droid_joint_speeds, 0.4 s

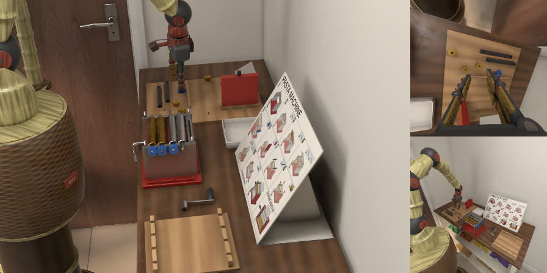R joints -51 13 43 87 30 36 -15, 318 492 121, -18 24 -95, -64 71 30, 40. Torso joints 278. Base. Camera 1178 -1131 1026, -37 77 -52, 91 40 -5

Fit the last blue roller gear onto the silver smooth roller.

[-0.54, 0.54, -0.33, -0.40, -0.94, 0.15, 1.25, 0.70, 0.000, 0.000, 0.000, 0.000]
